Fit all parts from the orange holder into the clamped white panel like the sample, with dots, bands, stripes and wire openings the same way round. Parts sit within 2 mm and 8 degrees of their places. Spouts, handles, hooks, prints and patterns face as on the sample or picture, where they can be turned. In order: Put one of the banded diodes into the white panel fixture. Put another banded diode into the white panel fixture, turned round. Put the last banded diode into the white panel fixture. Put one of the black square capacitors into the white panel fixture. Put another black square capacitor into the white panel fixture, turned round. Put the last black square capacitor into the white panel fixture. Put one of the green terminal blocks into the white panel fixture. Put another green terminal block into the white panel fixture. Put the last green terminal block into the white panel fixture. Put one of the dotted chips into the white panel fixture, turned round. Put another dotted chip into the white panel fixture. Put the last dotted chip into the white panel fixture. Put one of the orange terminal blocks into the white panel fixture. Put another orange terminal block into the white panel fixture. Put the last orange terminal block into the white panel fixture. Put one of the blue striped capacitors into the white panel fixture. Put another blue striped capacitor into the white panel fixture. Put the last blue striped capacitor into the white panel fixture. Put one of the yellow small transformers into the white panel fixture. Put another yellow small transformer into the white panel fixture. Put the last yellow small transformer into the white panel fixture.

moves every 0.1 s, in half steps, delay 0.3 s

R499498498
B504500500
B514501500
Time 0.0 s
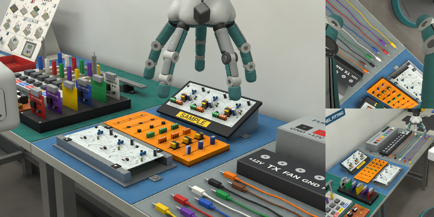C519 R515553439500600500449500586158t500410647i585472647m553573647r447573647l415472647e441426411

B526502500
B535503500
B537503501
B531503501
B520502500
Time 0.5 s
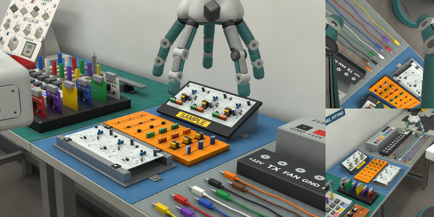C519 R520553443500600500449500586158t500410647i585472647m553573647r447573647l415472647e446426414

hold
hold
hold
hold
hold
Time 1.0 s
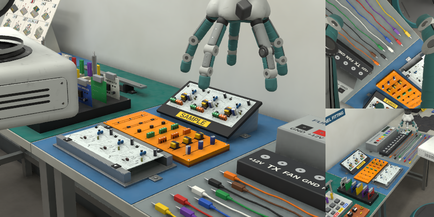C519 R530553451500600500448500586158t500410647i585472647m553573647r447573647l415472647e456426422

hold
hold
hold
hold
Ri503499499l497499499
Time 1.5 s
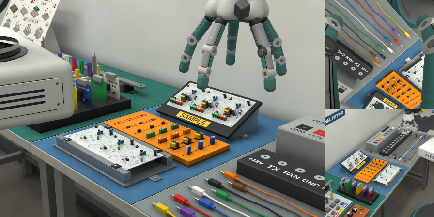C519 R530553451500600500448500586158t500410647i585472647m553573647r447573647l415472647e457426422

Ri511497495l489497495
Ri514496493l486496493
Ri522493486l478493486
hold
Ri514495489l486495489
hold
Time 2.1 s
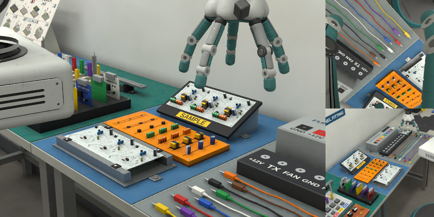C519 R530553451500600500448500586158t500410647i594470643m553573647r447573647l406470643e457426422

hold
R488504507t500501500
R476512518t500504500m498497500r502497500
R462520531t500507500m496494500r504494500
R451526540t500510500m494492500r506492500
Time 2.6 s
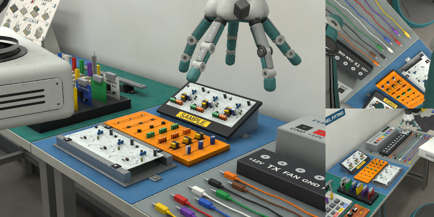C519 R530553451500600500448500586158t500410647i612464630m553573647r447573647l388464630e457426422

R439532551t500511500m494491500r506491500
R430536559t500509500m494491500r506491500
R426538561t500507500m494491500r506491500
R426540561t500505500m493491500r507491500
R426540561503498501500t500505500m493491500r507491500
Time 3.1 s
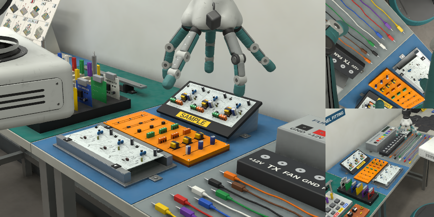C519 R517561462500600499449501586140t500423647i612463630m546563647r454563647l388463630e455426426

R427538562t500506500m493491500r507491500
R427540562t500507500m493491500r507491500
R427540562t500508500m493491500r507491500
R427538562501498502500t500508500m493491500r507491500
R430536559t500508500m493490500r507490500
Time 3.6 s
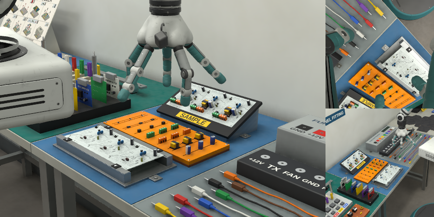C519 R499571478500600500448501585115t500431647i612463630m537551647r463551647l388463630e455428434

R438534552t500508500m493490497r507490497
R447528544t500508500m493490493r507490493
R460520535t500510499m493490489r507490489
R472514523t500511499m494491488r506491488
R484506509t500511496m494492492r506492492
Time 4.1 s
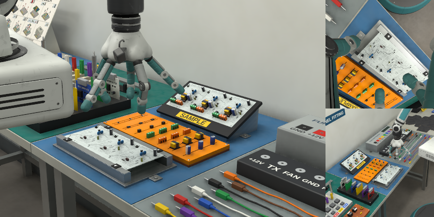C519 R480582495500600499447501585085t500443647i612463630m527538647r473538647l388463630e454433448

R496500500t500511493m494492496r506492496
Rt500511490m494491499r506491499
Rt500511489m495494499r505494499
Rt500511493m497495500r503495500
Rt500509496m497496499r503496499
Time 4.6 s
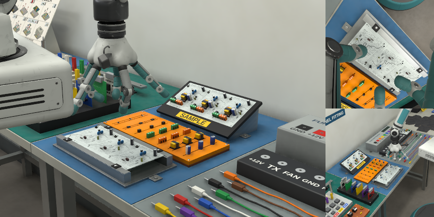C519 R473585501500600500447500585051t500459643i612463630m517524633r483524633l388463630e452435454

Rt500507499m498497500r502497500
R500496496t500506500
Rt500505500
Rt500502499m499499499r501499499
Rt500505497i499501501m497496497r503496497l501501501
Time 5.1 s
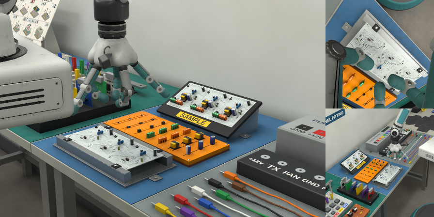C519 R473585501500600500447500585028t500474633i612463630m512516632r488516632l388463630e452435454

Rt500503500i501500499m499500500r501500500l499500499
R499504498t500503499i500501500m499498499r501498499l500501500
R499516498t500499502i502499498m501502502r499502502l498499498e498518501
R499532498t500500501i503499497l497499497e497536499
R500542496e498544501
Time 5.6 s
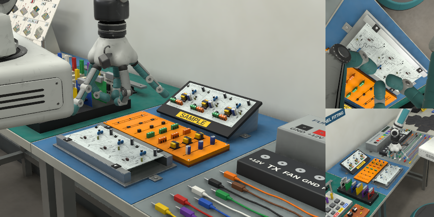C519 R473585501500600500447500585019t500481631i611464631m510513631r490513631l389464631e452435454

R501546497i502499498m501501500r499501500l498499498e500544504
R501544497i502499498l498499498e499544503
R499532498e496538493
Ri501500499l499500499
R498500497
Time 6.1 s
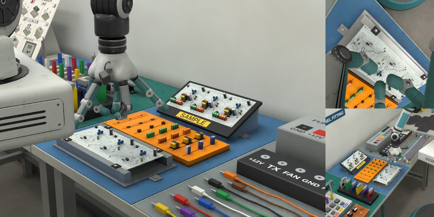C519 R473596501500600500447500585022t500481633i612464630m511515633r489515633l388464630e453446454

hold
hold
hold
R501502502500510500500
R501504509500522500500
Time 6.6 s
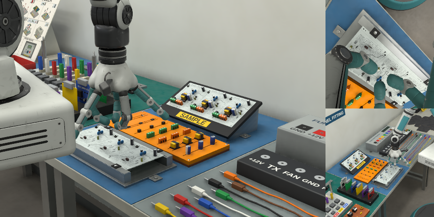C519 R473599501500600500447500585022t500481633i613464629m511515632r489515632l387464629e452449453

R502506515500532500500
R502506520502542499500
R503508526502554499500
R504512530500562500500
R503514533500566500500
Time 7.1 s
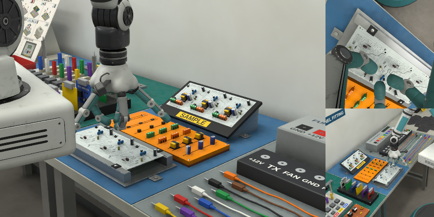C519 R474600503500600500460500592022t500481633i613464629m511515632r489515632l387464629e453450456

R501512534500568500500
R503510533502568499500
R504512530502566499500
R502510527500558500500
R501508522500548500500
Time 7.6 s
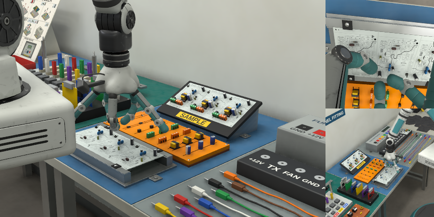C519 R474604512500600500518500598022t500481633i613464629m511515632r489515632l387464629e454454462

R500506516502536499500
R502502511502526499500
R500500504500514500500
hold
hold
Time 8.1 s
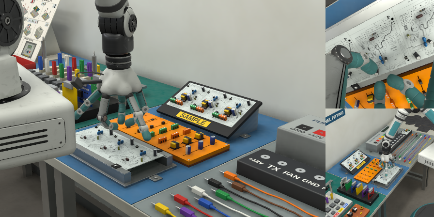C519 R475607520501600500563500577022t500481633i613464629m511515632r489515632l387464629e455459467

hold
hold
R512492505502498499500
R528488512502494499500
R543482519501490502500
R554478526500488500500
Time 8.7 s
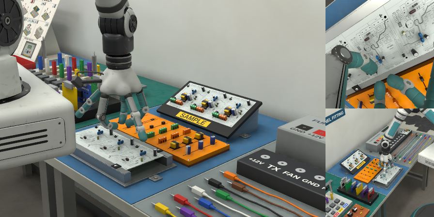C519 R475607521501600500568500574022t500481633i613464629m511515632r489515632l387464629e455459468

R568474535500486500500
R578474540500484500500
R585482544500482500500
R589492546500482500500
R590498545502482499500
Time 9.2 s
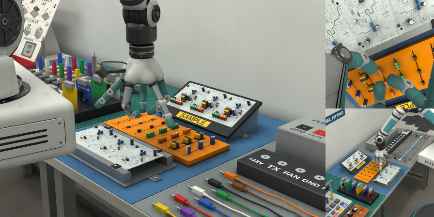C519 R493601530500600500558500581022t500481633i613464629m511515632r489515632l387464629e462462469

R589498546502480499500
R589496546502480499500
R589498546501482497500
R588498544501482497500
R584498542502482499500
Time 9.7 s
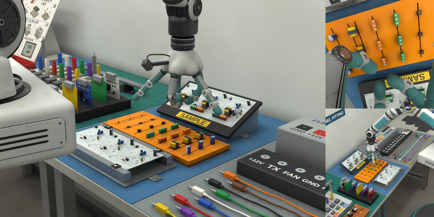C519 R515600542499600500544500590022t500481633i613464629m511515632r489515632l387464629e471472473

R575496538502484499500
R563496533502486499500
R548496523502490499500
R534498515502494499500
R516498507
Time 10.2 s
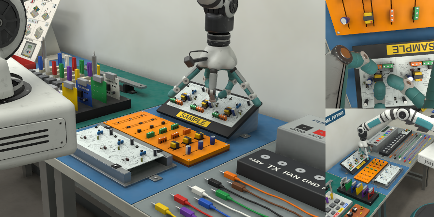C519 R538600554500600500528500596022t500481633i613464629m511515632r489515632l387464629e482491479

hold
R499496498
hold
R497498499t500499500m501501500r499501500
R485498502
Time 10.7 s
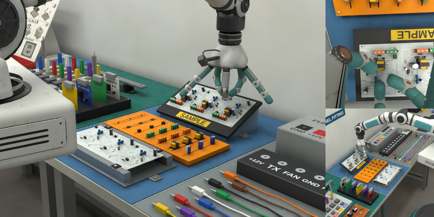C519 R544600557500600501524500597022t500481633i613464629m511515632r489515632l387464629e486501481

R468496509500504500500
R448496518502508499500
R432498523502510499500
R416496527503512498500
R407498530502514496500
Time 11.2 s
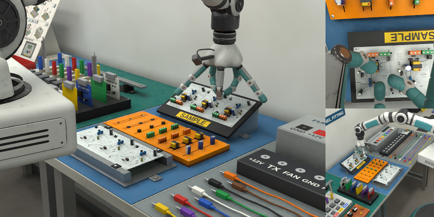C519 R540600559500600501526499596024t500480633i613464629m512516632r488516632l387464629e484500481

R402498533502514496500
R401498536503514498500
R401500536503514498500
R400506534502514499500
R405524531502514499500
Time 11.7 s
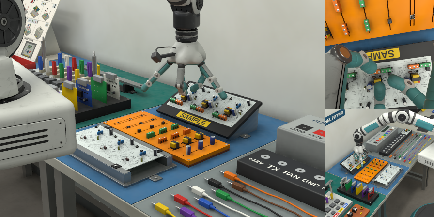C519 R513600570504600503539496592024t500480633i613464629m512516632r488516632l387464629e470490486

R414538531503512498500
R435550523502508499500
R457552513502506499500
R479548503
R493536500
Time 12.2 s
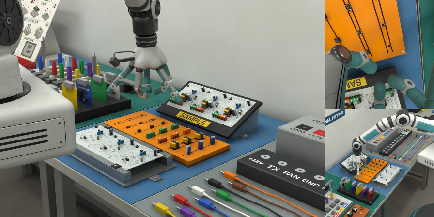C519 R490607578506600504549493587024t500480633i613464629m512516632r488516632l387464629e460492491

R499518498
hold
hold
hold
R501498497
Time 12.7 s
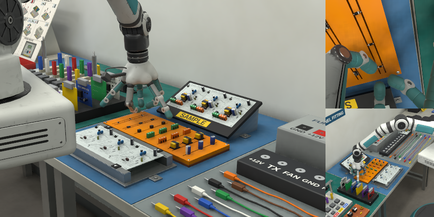C519 R486617580506600505551493586024t500480633i613464629m512516632r488516632l387464629e458499494

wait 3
R499504498t500504500m498497500r502497500
R500510500t500505500m497496500r503496500
R502512499t500505500
R501510497t500502499m499499499r501499499
R500508496t500506495i496501503m496495496r504495496l504501503
R499506498t500501500i499500500m499500500r501500500l501500500
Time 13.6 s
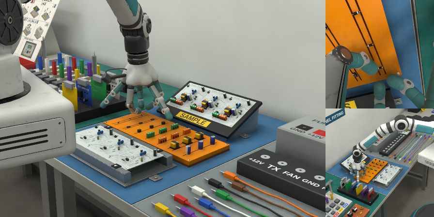C519 R486618580506600505551493586020t500483633i613464629m511515633r489515633l387464629e458500495

R499504498t500504498i497501502m498497498r502497498l503501502
R499504498t500506497i496501504m497495497r503495497l504501504
R499504498t500498502i502499499m500500502r500500502l498499499
R499504498t500496503i503499498l497499498
Rm501503503r499503503
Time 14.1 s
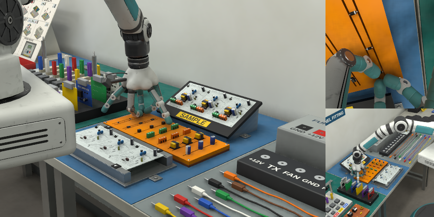C519 R486621580506600505551493586011t500488631i611464631m508511631r492511631l389464631e458502495

R500498496
hold
Rt500498502
Rt500500501m499499500r501498500
Rt500504501m497496500r503496500
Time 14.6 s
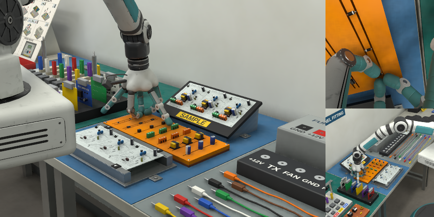C519 R486622580506600505551493586011t500487632i613463630m508511633r492511633l388463630e458503495

hold
Rt500504501m497496500r503496500
Rt500504500m496496500r504495500
Rt500505500m496495501r505495501
Rt500500499m498500499r502499499
Rt500502497i498501501m497499496r503499496l502501501
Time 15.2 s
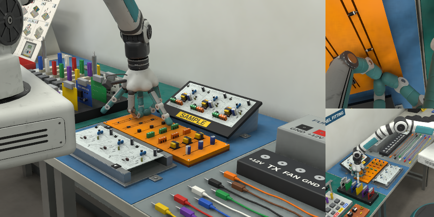C519 R487622580506600505551493586004t500491632i613463629m507508633r493508633l387463630e458503495

Rt500503496i495502505m497499495r503499495l505502505
Rt500504498i494502505m496497497r504497497l506502505
Ri494502505l506502505
Ri494502505l506502505
Ri494502505r504497497l506502505
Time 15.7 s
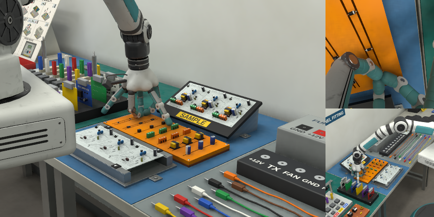C519 R487622580506600505551493586001t500493632i610464631m507506632r494506633l390464631e458503495

Ri494502504l506502505
Ri496501503
R498502497501500502500l504501503
Ri497501501
Ri499500501
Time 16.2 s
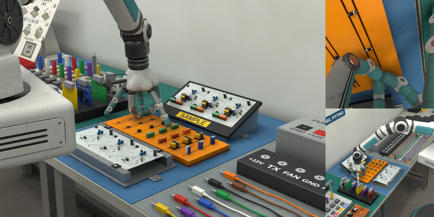C519 R487622580506600504551493586000t500493633i601468639m507506633r494506634l395466636e458503495

Ri501499499l497499497
Ri501499499l497499498
Ri501500499l499499499
Ri502500499l499499499
Ri502500499r503498497l498499498
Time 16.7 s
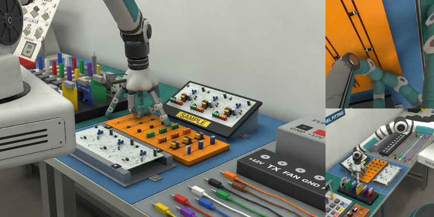C519 R486622580506600504551493586000t500493633i601467639m507506633r494506634l395466636e458503495

Rl497499497
Ri501499499l497499497
Ri501499499l499500499
Rl501500501
Rm498498498
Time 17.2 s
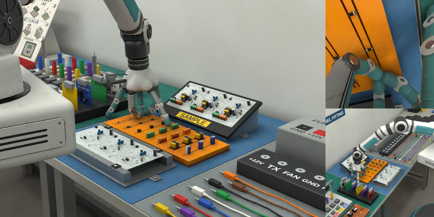C519 R486622580506600505551493586000t500493632i599468641m506506633r494506633l392465633e458503495

Ri502500499
hold
Rr503498498
R501500497i506498496l498500499
R501494497
R501488497i505498496
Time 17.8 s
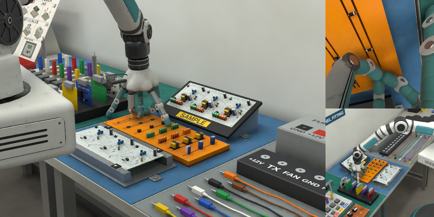C519 R486622580506600505551493586000t500493632i598468641m507506633r494506633l392465634e458503495

R499480498i505498496
R499476498t500502498i505498496l499499499
R499472498i506498496m497498498
R500472496i505498495
R500482496i505498495
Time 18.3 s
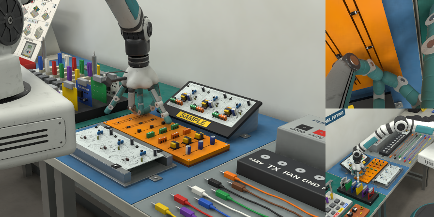C519 R486620580506600505551493586000t500494632i602467638m507506633r494506634l392465634e458502495

Ri505499495
R499498498i505499495
hold
hold
hold
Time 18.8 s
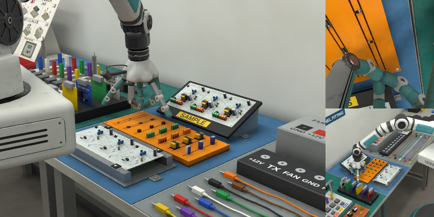C519 R486616580506600505551493586000t500494632i609464632m507506633r494506634l391464632e458498494

R495494491
R490490483
R486486476
R482484469
R473482458499500503500
